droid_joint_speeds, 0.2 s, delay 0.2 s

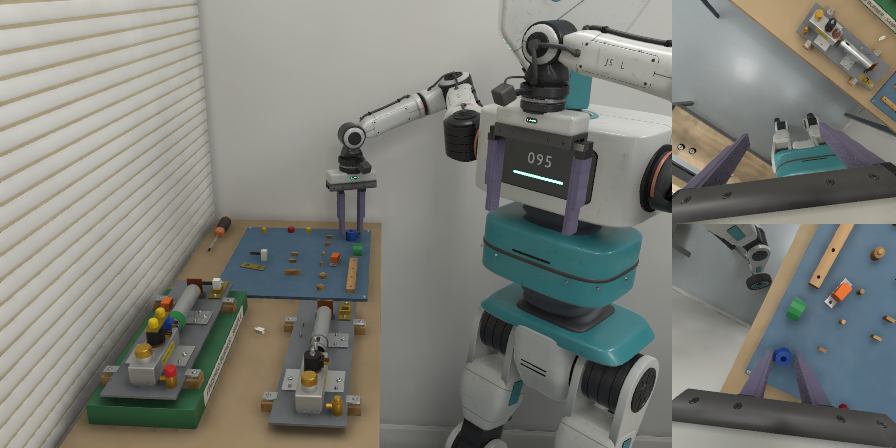R joints 78 141 -101 116 91 -70 -91, 71 -590 35, 0 1 -100, 91 -42 0, 40. L joints 127 29 -83 113 130 -98 89, 291 78 324, 0 0 -100, 0 -100 0, 128. Torso joints 397. Base. Camera 1098 562 664, -60 -71 -37, -76 65 0

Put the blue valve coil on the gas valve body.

[0.00, 0.00, -0.01, 0.00, 0.00, 0.01, 0.00, 1.00, 0.00, 0.00, 0.00, 0.00, 0.00, 0.00, 0.00, 0.00, 0.000, 0.000, 0.000, 0.00]
